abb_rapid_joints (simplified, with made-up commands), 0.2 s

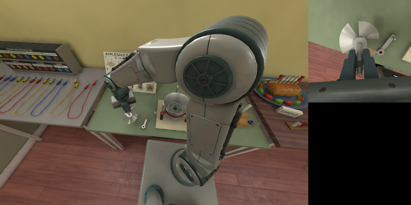R joints -41 12 18 117 -4 52 34, 284 345 153, -1 0 -100, 45 -89 -1, 11. Torso joints 450. Base. Camera -4 159 652, 58 7 -81, 12 -99 0
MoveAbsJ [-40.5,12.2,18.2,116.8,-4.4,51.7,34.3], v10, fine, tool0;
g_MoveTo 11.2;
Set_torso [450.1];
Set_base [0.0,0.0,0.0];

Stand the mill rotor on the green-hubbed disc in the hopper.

MoveAbsJ [-39.4,7.8,18.6,112.2,-2.4,60.5,32.2], v300, fine, tool0;
g_MoveTo 0.4;
Set_base [0.1,0.0,0.0];
